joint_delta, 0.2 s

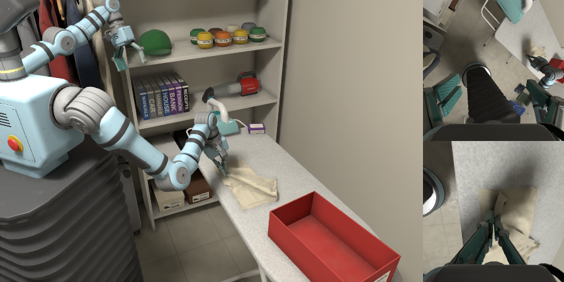R joints 19 28 95 17 -101 -49, 424 -399 909, 20 -19 -96, 72 -64 28, 1. L joints 100 -13 16 25 -114 15, 519 17 1236, -8 -34 -94, -12 -93 35, 120. Torso joints 428. Camera -481 -766 1624, 78 36 -52, 40 -92 -3

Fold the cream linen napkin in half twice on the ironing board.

R486497510498506504511 L508500481500510496500
